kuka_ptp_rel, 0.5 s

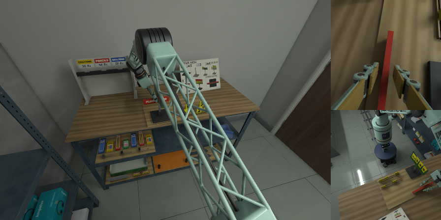R joints -10 61 61 -27 65 111, 1031 46 57, 1 -41 -91, -100 -4 0, 40. Torso joints 89. Base. Camera 63 190 710, 76 -18 -63, -23 -97 0

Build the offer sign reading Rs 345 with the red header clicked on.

PTP_REL {A1 -0.04, A2 0.17, A3 -0.18, A4 -0.07, A5 0.14, A6 0.06}
GRIP(0.0)
